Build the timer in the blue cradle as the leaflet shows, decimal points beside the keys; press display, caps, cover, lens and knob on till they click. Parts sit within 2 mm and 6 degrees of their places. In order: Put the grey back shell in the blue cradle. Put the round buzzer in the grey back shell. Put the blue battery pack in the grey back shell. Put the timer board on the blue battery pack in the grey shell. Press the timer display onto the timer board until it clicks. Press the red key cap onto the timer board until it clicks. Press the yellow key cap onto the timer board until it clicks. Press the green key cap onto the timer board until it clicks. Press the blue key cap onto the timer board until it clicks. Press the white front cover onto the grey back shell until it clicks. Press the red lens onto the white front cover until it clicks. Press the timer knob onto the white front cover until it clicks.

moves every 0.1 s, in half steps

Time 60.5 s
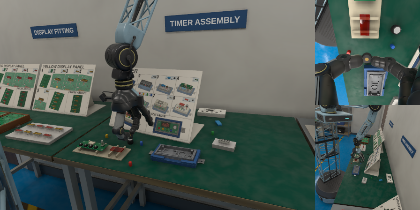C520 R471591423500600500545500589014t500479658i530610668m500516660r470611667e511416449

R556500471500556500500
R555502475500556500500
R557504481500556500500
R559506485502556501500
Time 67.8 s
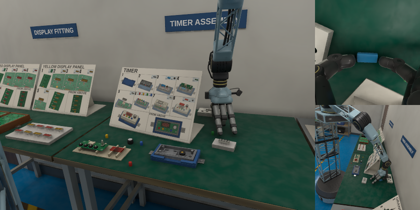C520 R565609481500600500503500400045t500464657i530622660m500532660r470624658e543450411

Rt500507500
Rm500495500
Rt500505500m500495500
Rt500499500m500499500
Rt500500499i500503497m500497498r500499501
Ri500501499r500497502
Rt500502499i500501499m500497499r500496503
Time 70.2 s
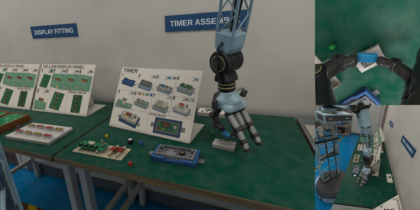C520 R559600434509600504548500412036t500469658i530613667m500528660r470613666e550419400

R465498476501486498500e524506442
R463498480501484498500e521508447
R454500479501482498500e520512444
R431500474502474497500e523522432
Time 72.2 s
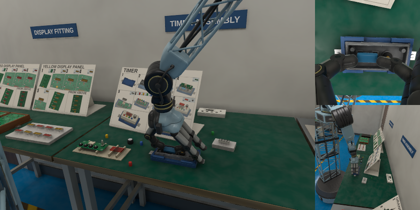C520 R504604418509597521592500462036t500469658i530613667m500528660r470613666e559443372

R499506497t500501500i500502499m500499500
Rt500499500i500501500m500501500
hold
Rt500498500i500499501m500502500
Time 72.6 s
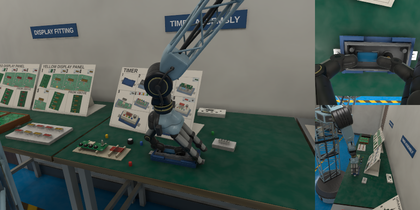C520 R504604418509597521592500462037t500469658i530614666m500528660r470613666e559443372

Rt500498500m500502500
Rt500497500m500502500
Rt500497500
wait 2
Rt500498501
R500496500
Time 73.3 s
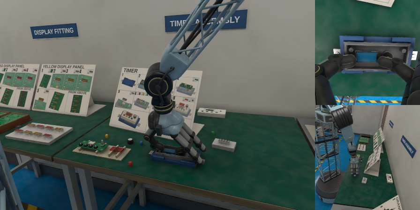C520 R504604418509597521592500462042t500465657i530613667m500531660r470613666e559443372

R494474501500502500500
R489456503500506500500t500501500i500503498m500501500r500503498
R492466502i500507494r500507495e500466519
R497488501i500508494r500508493e493474542
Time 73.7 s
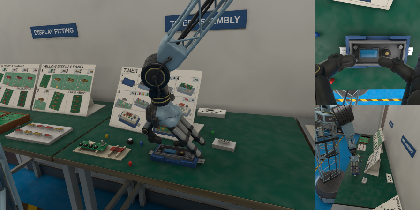C520 R503598418509597521591500459043t500465658i530616665m500531660r470618663e559438373

Ri500508493r500507494e489478552
R499500502i500505496e487482551
Ri500504496r500503497e487480551
Ri500503497e485482552
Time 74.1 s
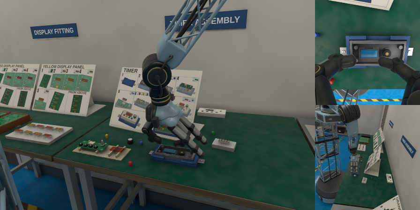C520 R503598418509597521591500459043t500466658i530623659m500532660r470623658e557434384

R496498502498502499500m500501500r500501499e482484555
R464488508496520502500t500498500m500502500e477492563
R429476520495542504500m500502500e474508564
R409478526492552505500e477530552
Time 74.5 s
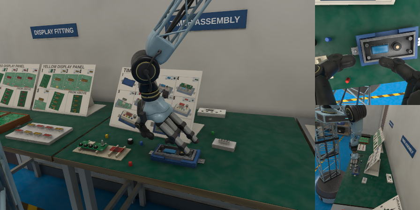C520 R493595421511598517581501441046t500464658i530625657m500533660r470625657e553432396

R403490527492554505500
R402498526494556506500
R404502525494556506500
R404504525496556507500
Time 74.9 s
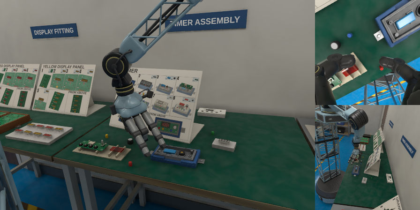C520 R472594426512599507550500413047t500464658i530625657m500534660r470624657e549446402

R403504527496554507500
R404504525497554508500
R406504527499554509500
R407504525499556509500
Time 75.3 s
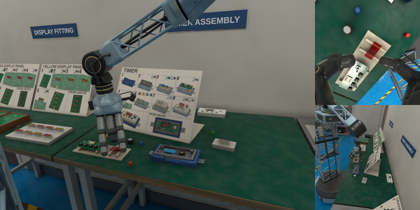C520 R452595432507600500511500401047t500464658i530625657m500534660r470624657e544465403

R407504525500556507500
R410504524502552508500e461572514
R416504521503548507500e459536543
R433502517503538507500e463510552
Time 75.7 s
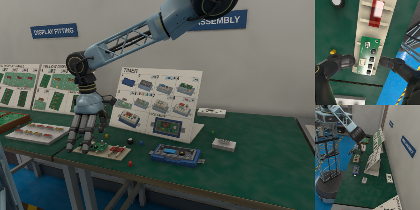C520 R433596437502600499472500404047t500464658i530625657m500534660r470624657e535480407

R449500513503528507500e472498546
R474500508502514504500e486496527
R492500502502504501500e495498509
hold
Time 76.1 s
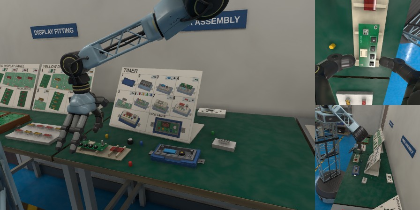C520 R428596438500600500463500407047t500464658i530625657m500534660r470624657e531480413

hold
R502518497e494490517
R505536496e486482534
R504538498e487492525
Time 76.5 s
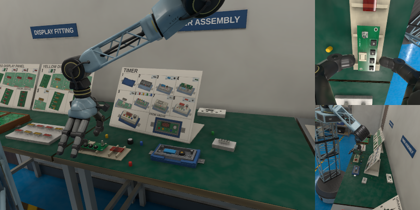C520 R429601437500600500463500407047t500464658i530625657m500534660r470624657e530478417

R501532498e490506508
R501530498e490506508
R501526498e488500516
R500516500e493498512
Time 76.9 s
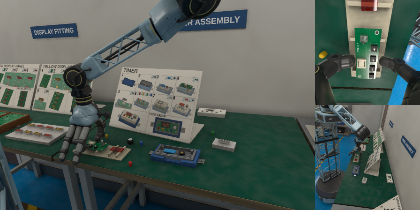C520 R429607437500600500463500407047t500464658i530625657m500534660r470624657e527479420

hold
hold
R500500500t500501500m500498500
Rt500504500m500495500
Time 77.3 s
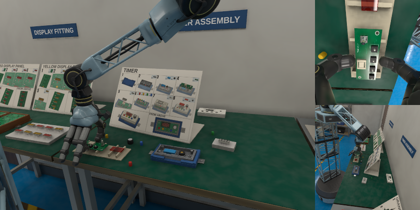C520 R429607437500600500463500407046t500464658i530625657m500533660r470624657e527479420

Rt500508500m500495500
Rt500508500m500495500
Rt500501500m500499499
Rt500501499i500496503m500495498r500497503
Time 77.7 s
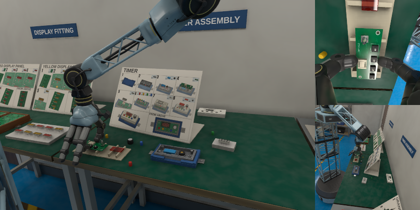C520 R429607437500600500463500407038t500469658i530625657m500530660r470624657e527479420

Ri500493506r500493506
Ri500492506r500493506
Ri500493506r500493506
Ri500493505r500493505
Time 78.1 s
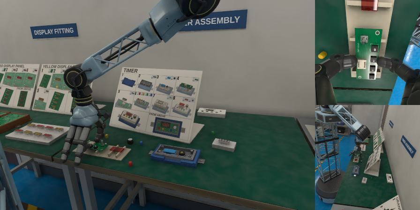C520 R429607437500600500463500407037t500468658i530616664m500529659r470617664e527479420

Ri500493505r500495504
R502498501i500492505
R508482498i500493504r500497502
R520464494r500500499
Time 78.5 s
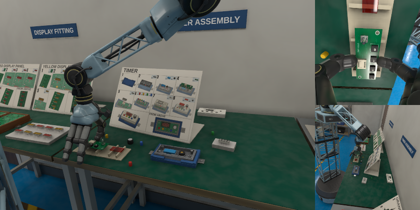C520 R430604437500600500463500407037t500468658i530607670m500528660r470611668e528477420

R549462486
R578470480i500499501r500498501
R596482475r500493504
R601490473
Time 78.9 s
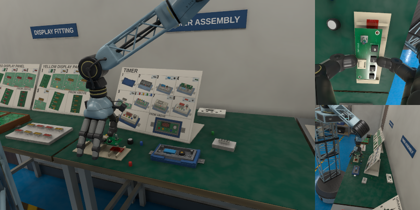C520 R447599433500600501463501407037t500468658i530605671m500528660r470608669e538466412

R602496472
R604496473
R604496473t500503499m500496499
R604496473
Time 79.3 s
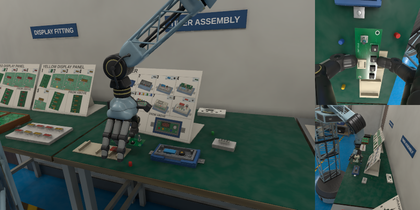C520 R469598427500600501463500407036t500468658i530605671m500528660r470605671e549453398

R604496473498502499500
R602496472
R601496473
R603496474
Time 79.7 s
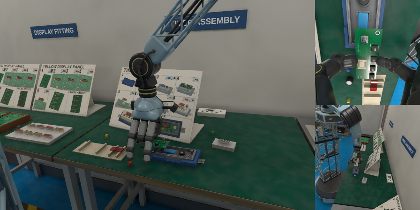C520 R491598421500600500463500407036t500469658i530605671m500528660r470605671e555441387

R600498475
R590502476
R565512482
R539520491
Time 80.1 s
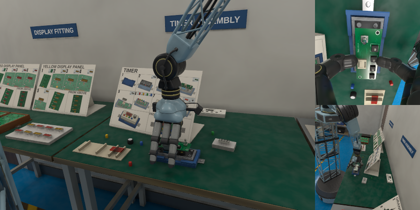C520 R508599417500600500463500407036t500469658i530605671m500527660r470605671e558432380

R517516496
hold
hold
hold
hold
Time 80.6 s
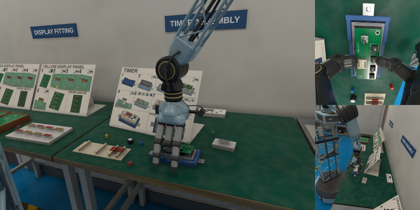C520 R509601416500600500463500407036t500469658i530605671m500528660r470605671e558433380

R499504502498500499500
R501508503496500500500
R502512501
R502512501
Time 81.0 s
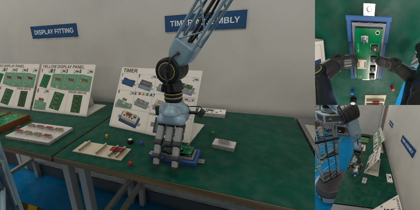C520 R509602417500600498463498407036t500469658i530605671m500528660r470605671e557434383

Rt500501500i500505497m500499500r500505497
Rt500498500i500513491m500503500r500513491
R500500500t500496500i500518487m500505500r500518488
Rt500496500i500513490m500505500r500514489
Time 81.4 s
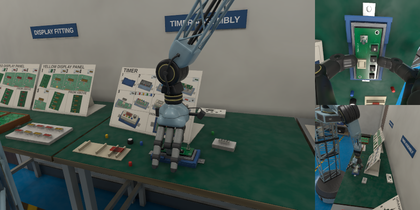C520 R509603417500600498463498407039t500467658i530617663m500530660r470617663e557434383

Rt500497500i500508494
hold
hold
Rr500501500
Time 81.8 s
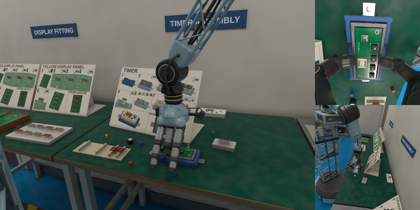C520 R509603417500600498463498407045t500465658i530625657m500533660r470624657e557435383

hold
hold
R502470501
R508442503m500498500
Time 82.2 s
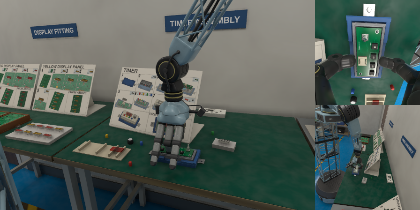C520 R510599417501600498463498407045t500465658i530625657m500533660r470625657e557432383

R534432509500502500500t500503500m500495500
R566442519502504501500t500507500m500492500
R591468528502508501500t500510500m500490500
R601498530502510501500t500512500m500495500
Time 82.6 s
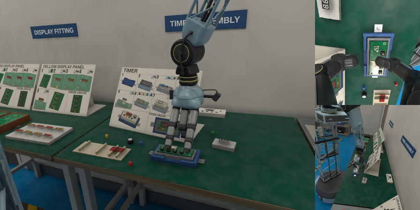C520 R524590421501600499458499409029t500472658i530625657m500524660r470625657e556416384

R606514530500508500500m500495500
R607516533500508500500t500501500m500496500
R602514533502508501500t500501500e490498527
R597514529502508501500t500502500
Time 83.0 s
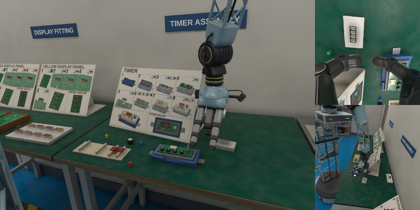C520 R547593428500600499453499412020t500477658i530625657m500520660r470625657e553413392

R577512520503506499500t500500499i500499501m500497499r500499501
R555508513501504498500t500500499i500499500m500499500r500499500
R529504506t500500499m500499500
Rt500503499i500497503m500497499r500498502
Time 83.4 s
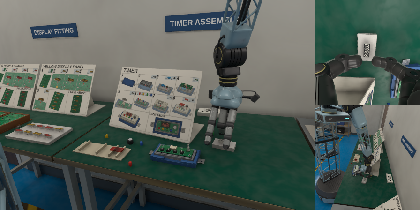C520 R556595431500600500451500413018t500477657i530623658m500518660r470620661e555418387

Rt500502500i500502499m500501500r500505496
Rr500505496
R500502500t500500501m500502501
R499516502
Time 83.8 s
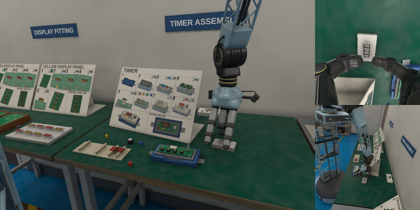C520 R557595431500600500451500413017t500479658i530624657m500519660r470624658e555418388

R498532503
R499536502
R502530501
R500526500
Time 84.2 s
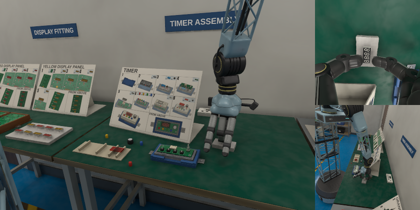C520 R556602431500600500451500413017t500479658i530624657m500519660r470624657e555424389

R500522500
R497514501
R500504500
hold
Rt500502500m500498500
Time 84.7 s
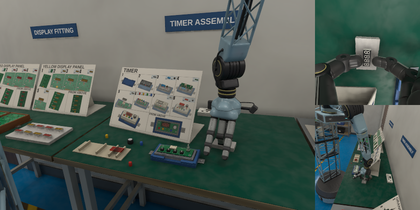C520 R556605431500600500451500413017t500479658i530624657m500519660r470624657e555427390

Rt500506500m500495500
Rm500495500
Rm500495500
Rt500504500m500495500
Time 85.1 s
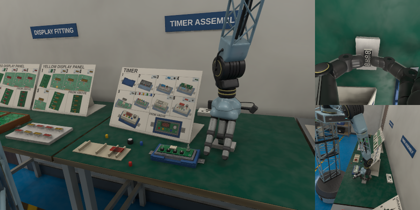C520 R556605431500600500451500413009t500483658i530624657m500515660r470624657e555427390

Rt500500499m500497499r500499501
Rt500502498i500496503m500495497r500496504
Ri500493506m500495496r500493506
Rt500504498i500492507m500494497r500492507
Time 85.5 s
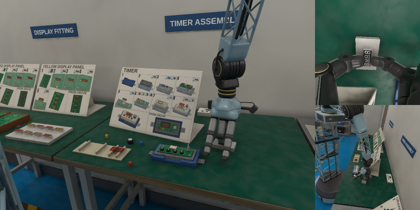C520 R556605431500600500451500413009t500483658i530618663m500514660r470621660e555427390

Ri500495504r500492506
Ri500496503r500493505
Rr500494504
Ri500498502r500494504
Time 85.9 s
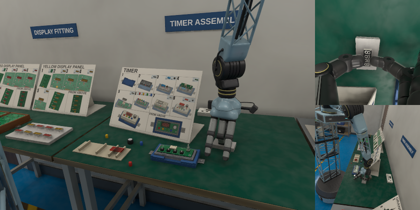C520 R556605431500600500451500413009t500483658i530613667m500514661r470612667e555427390

R500496500r500494504
R496476500
R488456497r500496502
R456448492500496500500
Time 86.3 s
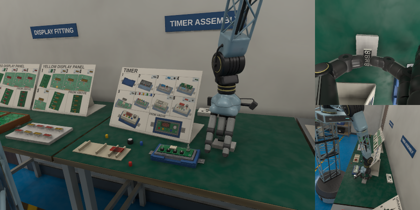C520 R555600431500600500451500413009t500483658i530610669m500514661r470606671e555422390

R425456484500494500500
R408474481499494502500i500501499r500497502
R408492478499494502500
R404502476499492502500
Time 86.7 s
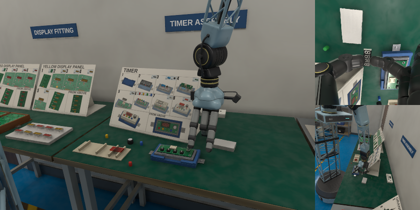C520 R538594427500600500455500411008t500483658i530608670m500514661r470602673e552414395

R396504474500492500500
R392504478500492500500
R393504479500492500500r500501499
R412510483500492500500
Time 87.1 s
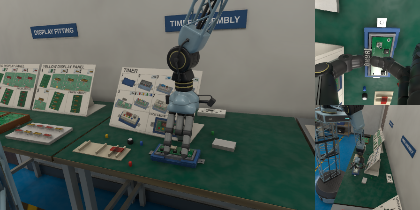C520 R515594422501600500461500408008t500483658i530607671m500514661r470601674e555422388

R442522488
R472524492r500498501
R490512496
hold
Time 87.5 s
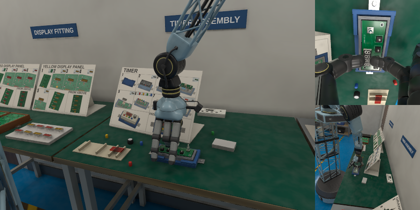C520 R507598420501600500462500407008t500483658i530607671m500514661r470601674e556429386

hold
R500508500500498500500t500506496m500491495r500501499
R500514500t500509495m500486493r500500499
R500516500i500503498m500485492r500498501
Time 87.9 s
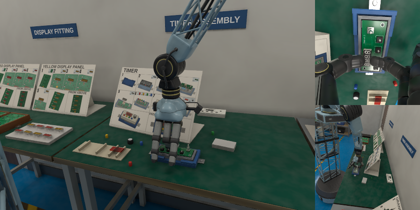C520 R507600420501600500463500407008t500483658i530607671m500514661r470600674e556431387

R502516501i500502498r500496502
R500516500r500496502
R500520500i500502499
hold
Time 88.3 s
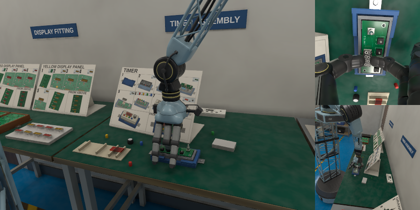C520 R507601420501600500463500407009t500483658i530604673m500515659r470596675e556433387

hold
Rr500498501
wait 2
R501508498
R501504498t500507497i500501499m500488495
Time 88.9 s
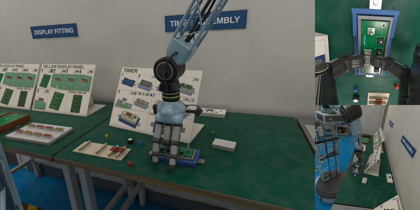C520 R507601420501600500463500407009t500483658i530607671m500515659r470595676e556433387

Rt500502499i500501500m500496499
R500504500t500499500m500500499
Ri500501499m500501500
Rt500499500
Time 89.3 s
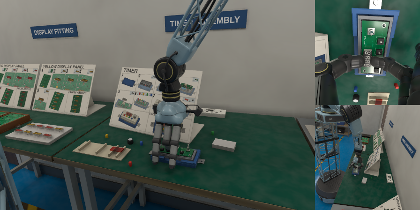C520 R507602420501600500463500407010t500483657i530606671m500515659r470595676e556433387

Rt500498500m500502501
Rt500497500m500503501
hold
R500496500
